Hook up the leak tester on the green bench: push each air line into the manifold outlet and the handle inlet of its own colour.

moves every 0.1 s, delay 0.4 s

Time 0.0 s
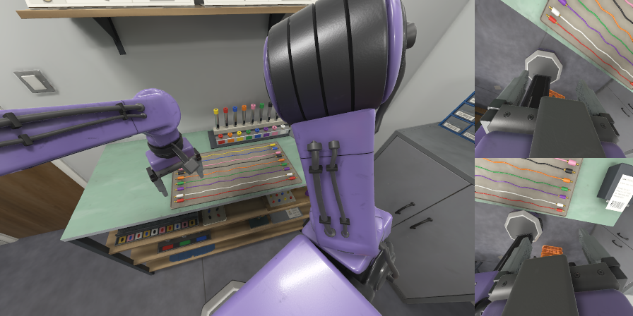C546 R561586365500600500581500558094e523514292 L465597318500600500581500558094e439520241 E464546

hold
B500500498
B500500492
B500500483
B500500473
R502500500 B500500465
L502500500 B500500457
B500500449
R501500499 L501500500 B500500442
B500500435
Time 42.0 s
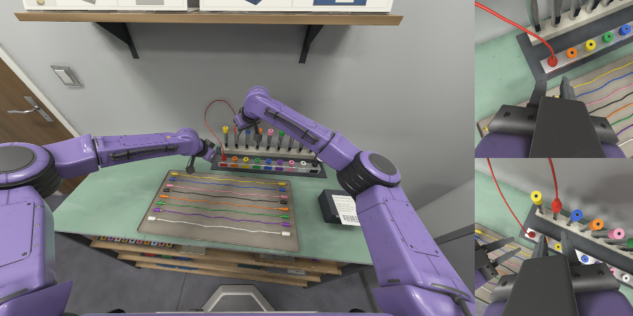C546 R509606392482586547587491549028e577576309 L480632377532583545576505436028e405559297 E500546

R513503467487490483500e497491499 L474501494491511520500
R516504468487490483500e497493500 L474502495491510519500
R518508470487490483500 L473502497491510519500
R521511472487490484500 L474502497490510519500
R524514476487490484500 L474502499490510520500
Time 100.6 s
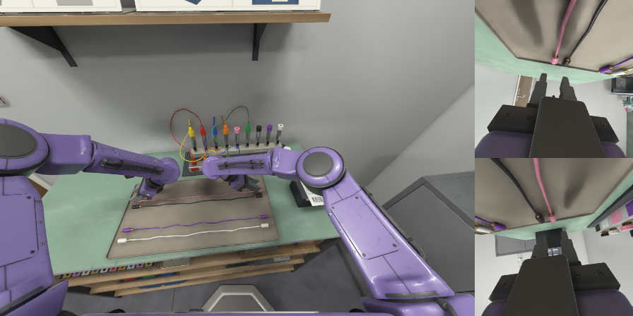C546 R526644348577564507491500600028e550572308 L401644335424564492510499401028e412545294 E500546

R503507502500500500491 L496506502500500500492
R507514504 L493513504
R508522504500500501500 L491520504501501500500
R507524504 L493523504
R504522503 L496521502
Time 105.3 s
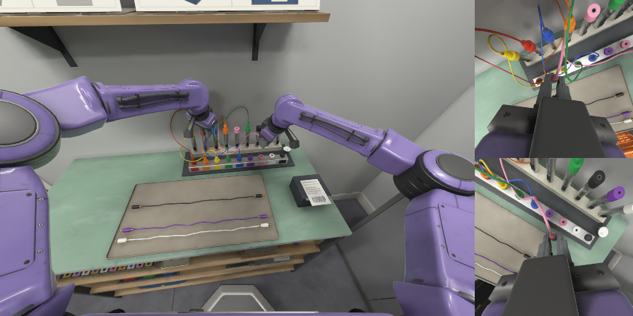C546 R531613380477590538570488571013e602569299 L477602387504591542590515458014e431535294 E500546

R501533512 L544500541510492489500
R499532509 L536509539507495493500
R499527506501501502500e496514503 L523518531
R498522504e496512503 L511521523
R499513502e499509500 L503516512
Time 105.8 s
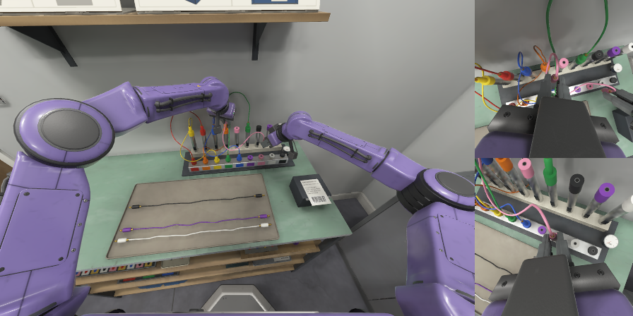C546 R534624389462577551580499560013e608579296 L497599404514579559597502475014e445543300 E500546

L500509505
hold
hold
hold
hold
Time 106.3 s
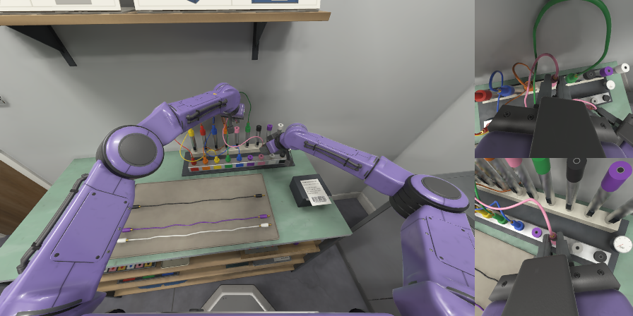C546 R534632390461576552580500560013e607583296 L503605412515577562597499477014e454555304 E500546

R499503500 L500504500
R499506500 L500509499501500501500
R500511500 L500513498
R500513501500500499500 L500514499
R501514500 L500514499
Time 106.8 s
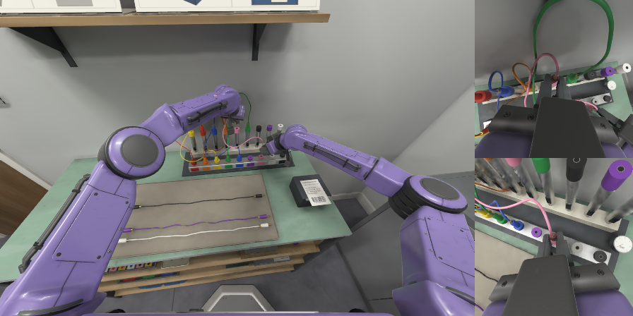C546 R534633391461576552580500560013e607583296 L503606413515577562597499477014e454556305 E500546

R500514500 L500514500
R500514500499500500500 L500514500499499500500
R499514500498500500500 L500515500498500501500
R500516500497500499500 L500517500497500501500
R500518501 L500519501
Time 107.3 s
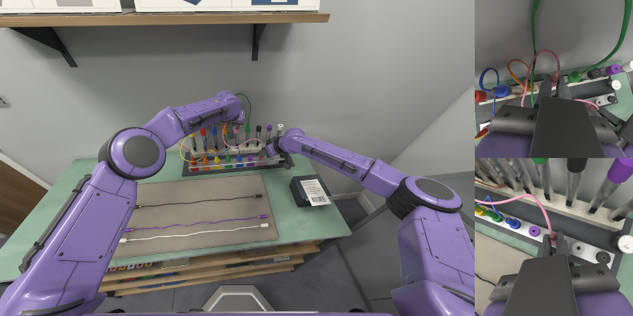C546 R534637391462577552580499560013e606584297 L503611412515576563597501477014e454556305 E500546

R500520501496499498500 L500520501496500501500
R499523501e493509504 L500523501495500501500
R499521501e494509503 L500521501
R500519501 L500520501
R500512501497500499500 L500513501497500501500
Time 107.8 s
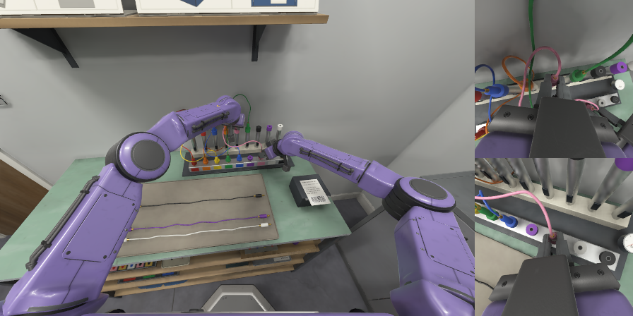C546 R534641392462577551580500560013e605586299 L503615413514577563597501477014e455559307 E500546

R500504500499500499500 L500505501499500500500
R500500500499500500500 L500501501
R500497500 L500498501499500500500
L500497500
R499496500
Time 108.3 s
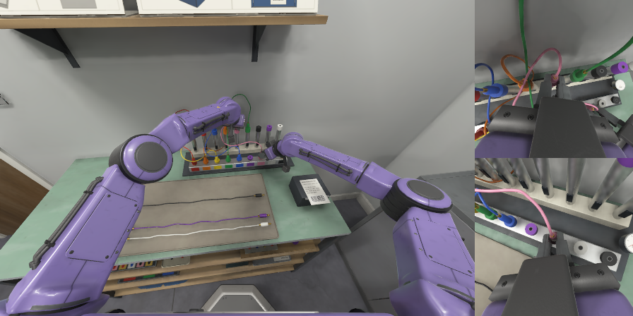C546 R534641392462576552580500560013e605587299 L503615414514576563597500478014e456560307 E500546

R499496500501500500500
L499497500501500500500
hold
hold
hold
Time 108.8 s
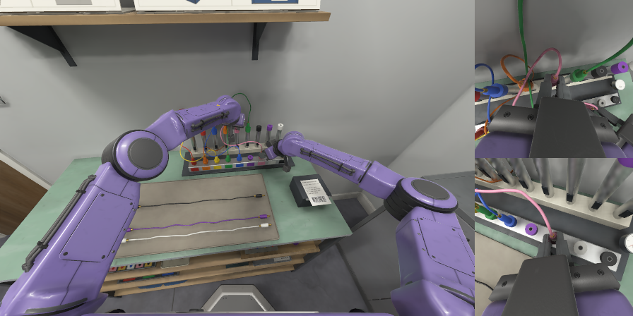C546 R534641390462577551580500560013e605586297 L503615412514577562597500478014e455558305 E500546

R500498500500500500515 L500498500501500500515
L500498499500500500500
R502499496 L499495493
R505496493 L497490484e487476494
R509489487 L495482469499501501500e480457485
R511483481500499499500 L494478454498502503500e477447478
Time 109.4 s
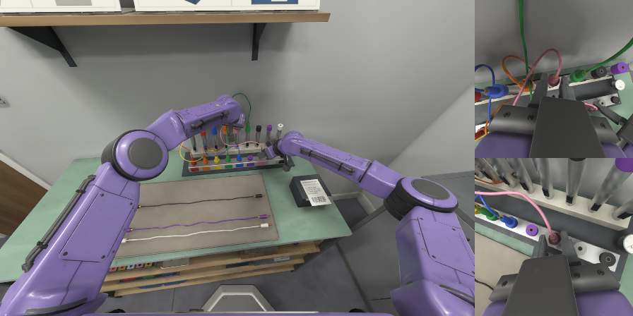C546 R533640391462577551580500560028e605586297 L503614412514577563597500478029e455558305 E500546

R512480476499498497500 L494480442495505506500e479448474
R513480474497497494500 L494485437491507510500e481456474
R513485474495494489500 L493491437488510513500e482466477
R511490473493492485500 L491495440486511515500e483474481
R507494471492490482500 L486499443486512515500
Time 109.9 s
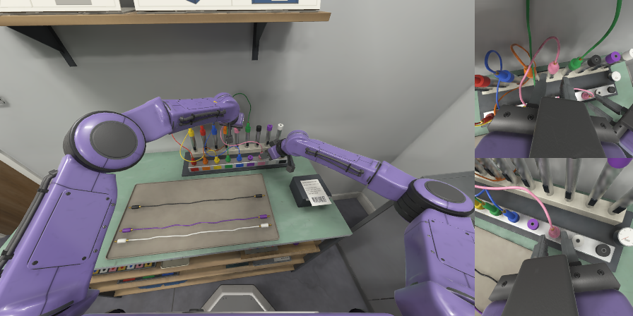C546 R536637386462577551580500560028e609584294 L501609402514578561597502476029e450546301 E500546

R503496470492490481500e496486503 L479502445486512516500
R499498469491489481500e492487506 L472506449486512515500
R497500469491489480500e490489508 L465509453486512516500
R495501469491489480500 L460513460486511515500
R494503470491489480500 L455515465486511515500e478496494
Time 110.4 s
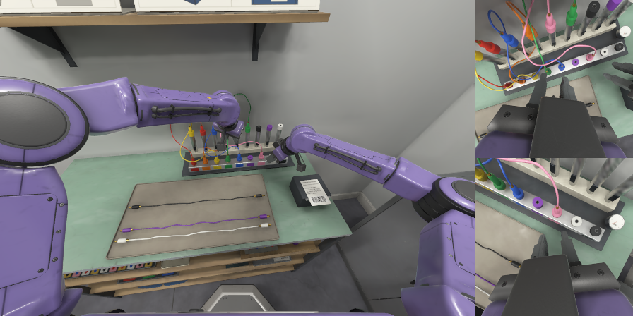C546 R541631375472587541573491568028e613578291 L497605376506588547591514461029e442531292 E500546

R493504470491489480500 L453518468485511515500e478502496
R493503471491489480500 L451518470485512516500e479504496
R493502471492490480500 L451518471486512516500e481502497
R492502471492490480500 L451518472486512516500
R492502471492490481500 L450517472486512515500
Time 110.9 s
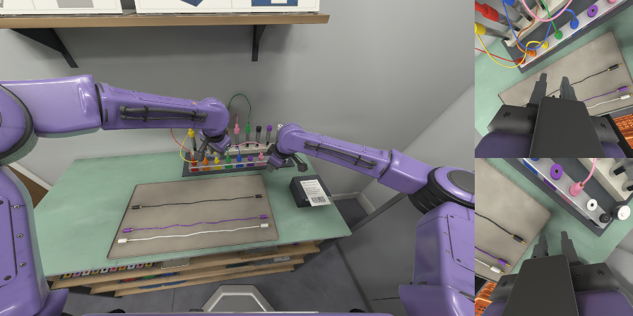C546 R539632361495596526555481581028e608572295 L480610357491596528577524442029e431526286 E500546

R492502471491489481500 L450517472486511515500
R493501472491489481500 L450517472486511515500
R493501472491489480500 L450517472486511516500e488502497
R493501472491490480500 L451516472486512516500e487503497
R493501472492490480500 L450515472487512516500e488503498
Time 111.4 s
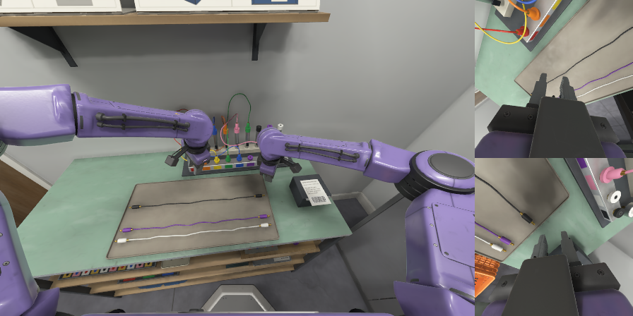C546 R536632350517597517538478590028e600567300 L462617347475596513562527426029e425526285 E500546

R493501473492490481500 L451515473487512515500e490502498
R492501473492490481500 L451515473487512515500e491502498
R493501473491490481500 L452515473486511515500e492504499
R493502473491489480500 L451515473486511516500e492504500
R493503474492489480500 L451515473487511515500e493505501
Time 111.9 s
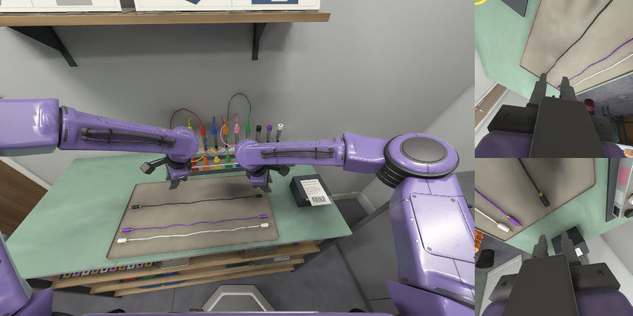C546 R533633338542590509517482597028e587560304 L441624335455590502543523412029e419527283 E500546

R492505475492490481500 L452515473487512515500e494505502
R492510475492491483500 L452517471487511515500e494506503
R492514477493492485500 L454520469488511514500e495509506
R494519482495494490500 L462524468491508511500e494511508
R495521488 L473526469494506507500e495512509
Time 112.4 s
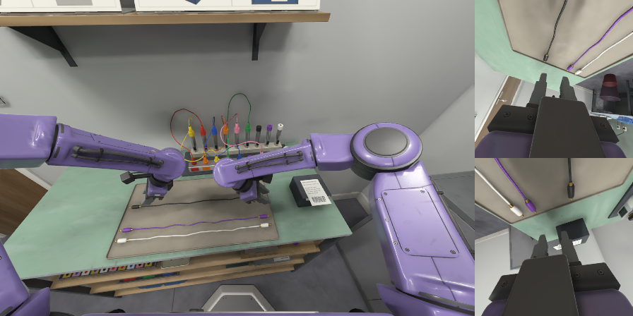C546 R530634327565576508498491600028e570555306 L420630324437577494523512403029e415529282 E500546

R498521493499499498500 L485525473e498512510
R499517497 L494522478e500511509
R500511499 L499514487500500501500e501508507
L500508493e501505504
L500502498
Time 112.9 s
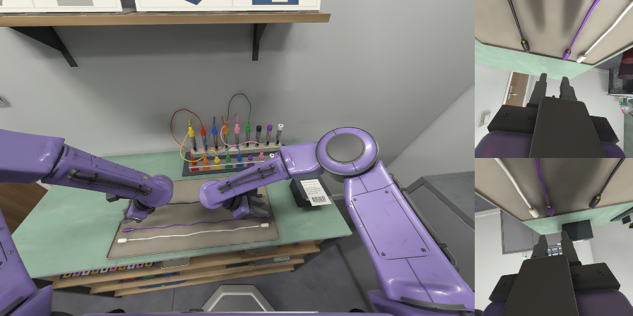C546 R528641319576564509488500599028e556558306 L404640311424565493509501400029e412532285 E500546

hold
hold
hold
R504507502500501500495 L497507500500500500495
R508514503 L494514501
R509522504501502501500 L492521501499499500500
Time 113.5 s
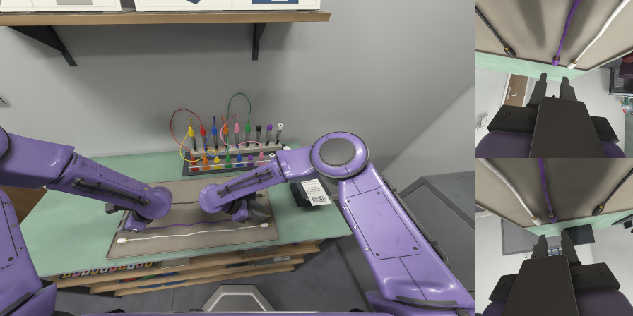C546 R527644318576564509488500599028e554561307 L403644306424564493509500400029e412535287 E500546

R508524503e507520505 L494522501
R505523502 L496521500
R503518501 L499517499
R501511500 L500510500
L500505500
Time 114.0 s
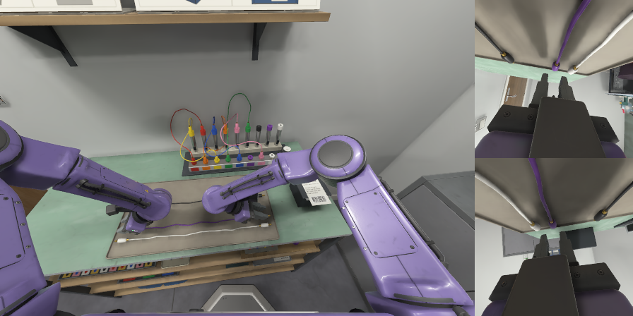C546 R529649319576564508489500599023e555563308 L401649306424564493510500400024e412537289 E500546

hold
hold
R500501500
R500501500500500500477 L500500500500500500477
hold
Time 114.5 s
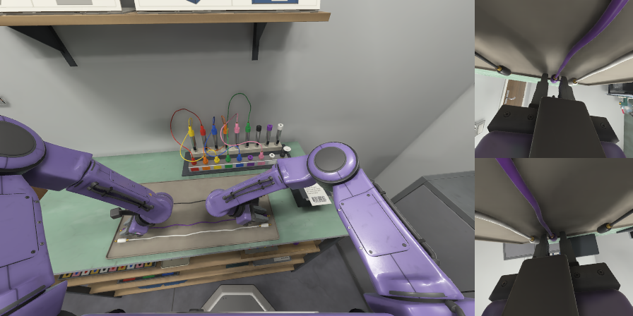C546 R530654320576564508490499599023e556569309 L400654307424564492510500400024e413542293 E500546

hold
hold
hold
hold
R498493500 L501489501e495493493
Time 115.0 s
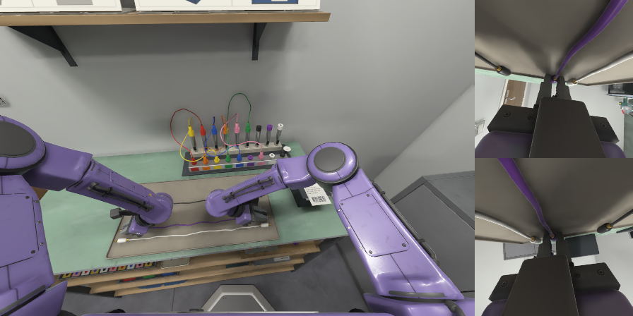C546 R530654320576564508490499599013e556569309 L400654307424564492510500400014e413542293 E500546

R496483500 L502478502500500499500
R492469499500501501500 L505462508501499498500
R490460498501502503500e502470494 L508452514503498497500e493468469
R487454498504505507500e509466493 L513447521506495493500e489468463
R486453499506508512500e516466492 L517448527508493489500e486473461
R486453500508510515500e521466490 L522452532510491486500e488479466
R487454502509511517500e525468489 L528458534511490485500e492486475
R489456507510512517500e527472489 L535465534512490485500e498491486
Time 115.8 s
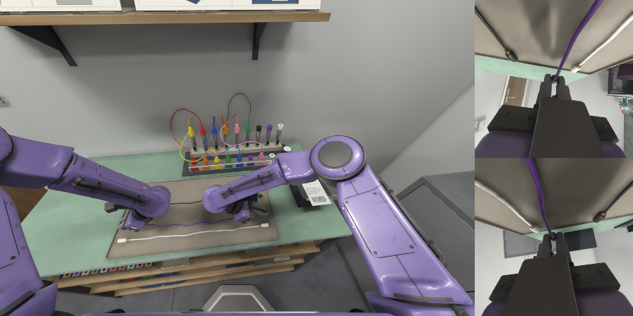C546 R528647319575565508491499600013e555563307 L402644309425566493510501401014e411535286 E500546

R492458513509512517500e529478490 L542472534512490484500e503494495
R497463523509512518500e532486492 L549480534512490484500e508497503
R501468532509511518500e535494494 L553486534512490484500e511499509
R506476539510511518500e536502496 L556492532512490484500e513502513
R509482543510512518500e535509498 L557494531512490484500
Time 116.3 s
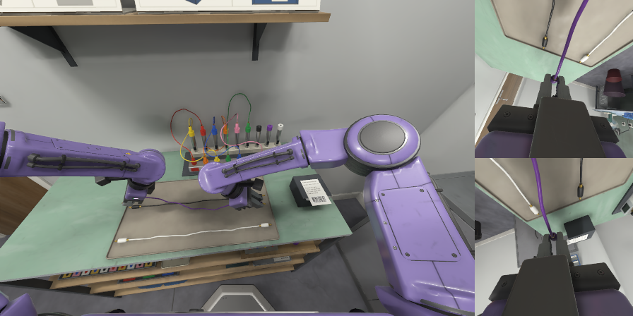C546 R523627320561579507505487599013e564549304 L411625321440580494524511404014e407527274 E500546

R511488545510512518500 L557495531512490483500
R512490546510512518500 L557495531512490483500
R512491547510511518500 L557495531512490483500
R513491547510511517500e527517498 L557495531512490484500e516505515
R513491547510511517500e525518498 L557495531512490484500
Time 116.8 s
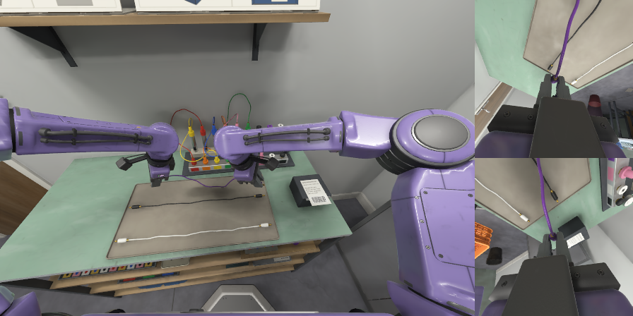C546 R523614333540591510527478594013e578546301 L433619335459591502541520411014e411526277 E500546

R513491547511511518500e523519498 L557494532512490483500
R512490547511512518500e521517497 L557494532512490483500
R512490547511512518500 L557494532513490483500
R512490547510511518500 L557494532513490484500
R513490547510511518500 L556493532513490484500
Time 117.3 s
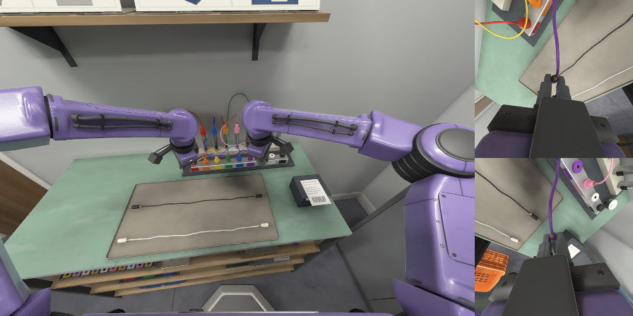C546 R528610352518597518548476584013e590553300 L457616348481597513559522422014e418527283 E500546

R513489547510511518500e510515499 L556493532512490484500
R513489547511512518500e508515500 L556493532512490483500
R512489548511512518500e505514501 L556493533512490483500
R512488548511511518500e503513502 L556493533513490484500
R512488548510511518500e500513503 L555496533513490484500
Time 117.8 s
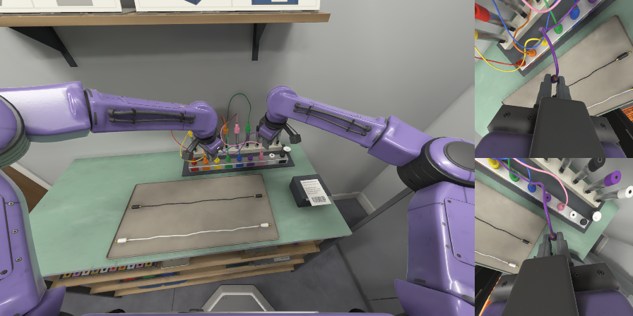C546 R533606372497595531567479571013e597559299 L481613362500596529574519436014e428529288 E500546

R513489548510511518500 L554504533513491484500
R513492549509510517500 L547519533512491485500
R513497550508509514500 L538534531510492486500
R509505546506506509500 L524545525508494490500e534528513
R506512540 L512547518e525528512
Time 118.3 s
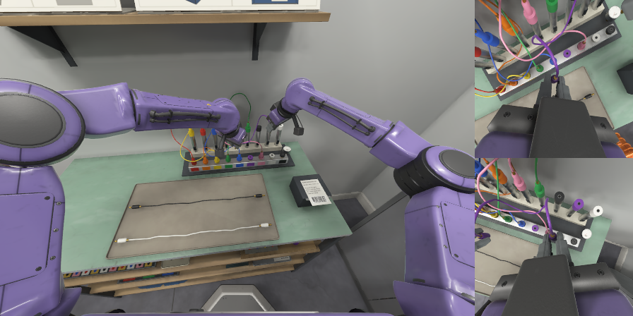C546 R539601392480587546582490556013e599565300 L505610375516587546586510450014e442532293 E500546

R501517529 L503543512
R499517519 L499535507
R498512509 L499522504
hold
R499502500
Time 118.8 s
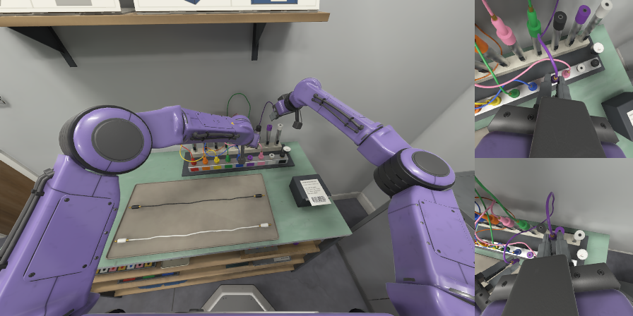C546 R544601412471577557589500545013e592569304 L519622387525577559592500461014e457542298 E500546

L499500499
hold
hold
hold
R499503500 L500504500
